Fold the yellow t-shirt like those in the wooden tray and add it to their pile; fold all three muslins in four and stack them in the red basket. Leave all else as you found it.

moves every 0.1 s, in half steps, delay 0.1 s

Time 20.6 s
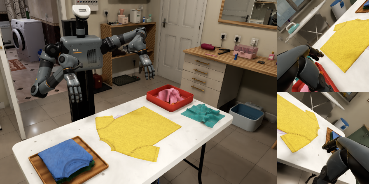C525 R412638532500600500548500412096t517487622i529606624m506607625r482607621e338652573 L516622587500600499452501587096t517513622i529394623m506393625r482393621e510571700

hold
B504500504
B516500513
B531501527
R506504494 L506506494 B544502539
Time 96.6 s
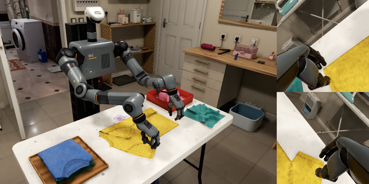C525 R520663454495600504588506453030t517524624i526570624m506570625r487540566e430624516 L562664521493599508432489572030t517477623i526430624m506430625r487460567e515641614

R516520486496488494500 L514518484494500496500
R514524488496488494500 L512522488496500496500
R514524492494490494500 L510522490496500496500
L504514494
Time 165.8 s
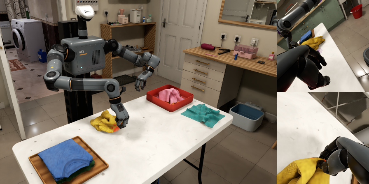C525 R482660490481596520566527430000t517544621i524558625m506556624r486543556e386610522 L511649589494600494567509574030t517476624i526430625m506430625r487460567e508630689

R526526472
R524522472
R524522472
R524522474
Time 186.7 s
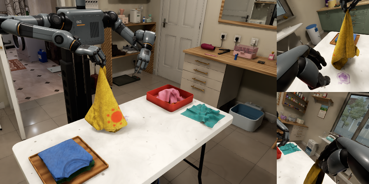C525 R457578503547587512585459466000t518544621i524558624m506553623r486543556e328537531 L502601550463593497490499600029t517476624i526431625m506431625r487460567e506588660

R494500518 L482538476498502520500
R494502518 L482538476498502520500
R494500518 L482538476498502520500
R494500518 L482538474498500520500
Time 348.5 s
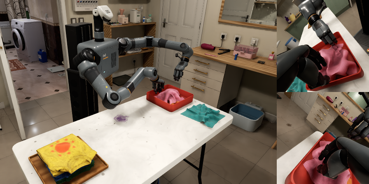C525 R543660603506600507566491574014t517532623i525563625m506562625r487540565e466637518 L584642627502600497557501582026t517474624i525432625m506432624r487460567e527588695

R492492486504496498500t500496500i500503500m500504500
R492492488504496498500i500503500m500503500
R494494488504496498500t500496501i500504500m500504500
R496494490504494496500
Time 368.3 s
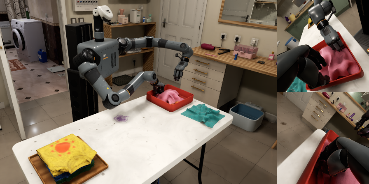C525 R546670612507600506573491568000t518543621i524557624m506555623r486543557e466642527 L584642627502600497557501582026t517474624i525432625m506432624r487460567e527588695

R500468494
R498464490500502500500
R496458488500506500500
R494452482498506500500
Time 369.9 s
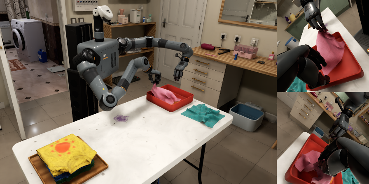C525 R536641594515599503582486556000t518543621i524557624m506555623r486543557e461639515 L584642627502600497557501582026t517474624i525432625m506432624r487460567e527588695

hold
hold
hold
hold
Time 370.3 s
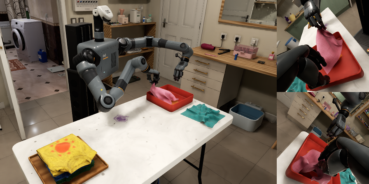C525 R534639592517599503582484555000t518543621i524557624m506555623r486543557e459640514 L583642627502600497557501582026t517474624i525432625m506432624r487460567e527588695

hold
hold
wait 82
R500496500 L500494500
R498484500e500480498 L500482500e500482500
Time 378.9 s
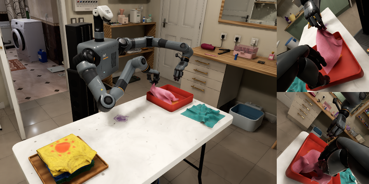C525 R534639592517599503582485555000t518543621i524557624m506555623r486543557e459640514 L584642627502600497557501582026t517474624i525432625m506432624r487460567e527588695

R498468500e500464498 L500468500e500466500
R498454500e502456500 L498456500e500458500
R500446500e508454502 L498448500e500456500
R500450500e506456502 L500450500e500456500
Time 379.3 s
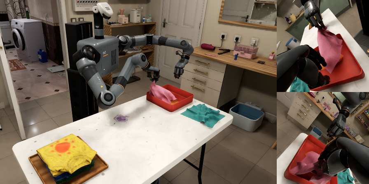C525 R534633592517599503582485555000t518543621i524557624m506555623r486543557e460633513 L583636627502600497557501582026t517474624i525432625m506432624r487460567e527582695

R500460500e502460500 L500458500e500460500
R500464500e498462500 L500464500e500464500
R500460500e500460500 L500460500e500460500
R500460500e500460500 L500460500e500460500
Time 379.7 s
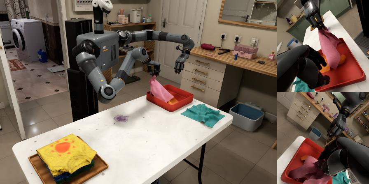C525 R534623592517599503582485555000t518543621i524557624m506555623r486543557e460624514 L584626627502600497557501582026t517474624i525432625m506432624r487460567e527573695

R500462500e498460500 L500462500e500462500
R500460500e500458500 L498460500e500460500
R498460500e500458500 L500458500e500458500
R498464498e498462500 L500464500e500460500
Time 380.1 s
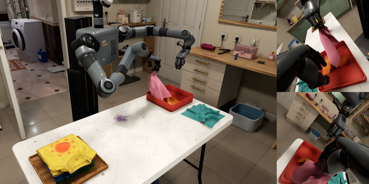C525 R534615592517599503582485555000t518543621i524557624m506555623r486543557e460616514 L583618627502600497557501582026t517474624i525432625m506432624r487460567e527564695

R500476498e492468500 L500476500e500466500
R500490500
hold
hold
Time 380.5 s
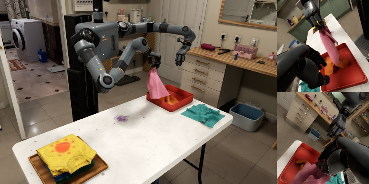C525 R534610592517599503582484555000t518543621i524557624m506555623r486543557e459609513 L584612627502600497557501582026t517474624i525432625m506432624r487460567e527558695

hold
hold
L498498500
hold
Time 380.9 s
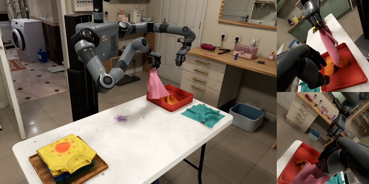C525 R534610592517599503582485555000t518543621i524557624m506555623r486543557e459609513 L584612627502600497557501582026t517474624i525432625m506432624r487460567e527558695

hold
hold
hold
hold
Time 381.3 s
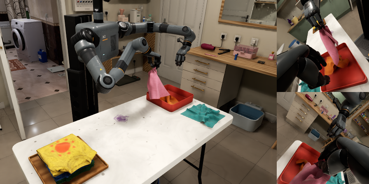C525 R534610592517599503582485555000t518543621i524557624m506555623r486543557e459609513 L584612627502600497557501582026t517474624i525432625m506432624r487460567e527558695

hold
hold
hold
hold
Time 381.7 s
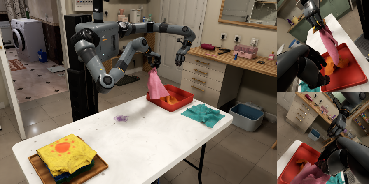C525 R534610592517599503582485555000t518543621i524557624m506555623r486543557e459609513 L584612627502600497557501582026t517474624i525432625m506432624r487460567e527558695

hold
hold
hold
hold
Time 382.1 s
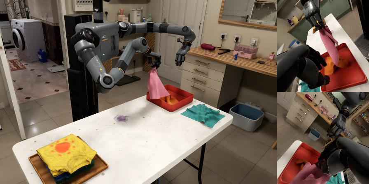C525 R534610592517599503582485555000t518543621i524557624m506555623r486543557e459609513 L584612627502600497557501582026t517474624i525432625m506432624r487460567e527558695

hold
hold
hold
hold
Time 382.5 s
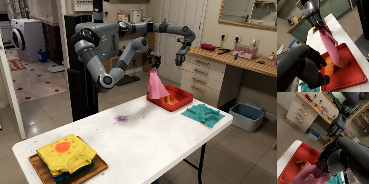C525 R534610592517599503582485555000t518543621i524557624m506555623r486543557e459609513 L584612627502600497557501582026t517474624i525432625m506432624r487460567e527558695

hold
hold
hold
hold
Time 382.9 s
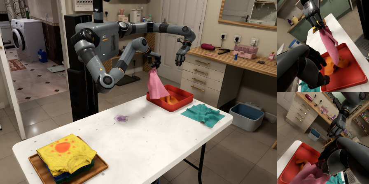C525 R534610592517599503582485555000t518543621i524557624m506555623r486543557e459609513 L584612627502600497557501582026t517474624i525432625m506432624r487460567e527558695

hold
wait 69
R514482502 L508500514504490506500t500501500
R530466504498502500500 L516502526506478514500i500499500m500499500
R536462505 L519504532508474518500
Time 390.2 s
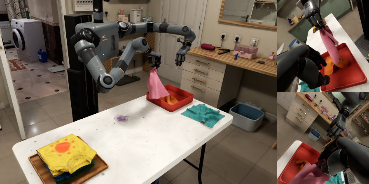C525 R535608592517599503582484555000t518543621i524557624m506555623r486543557e461609514 L584612628501600499555501584026t517475624i525432625m506432624r487460567e527558695

R534464505498502498500 L519506532508474518500t500501500
R532464502498502496500 L518506528508474516500i500499500
R528464500498502498500 L514504526510474516500t500501500m500499500
R524466496498502498500 L510504522510472516500
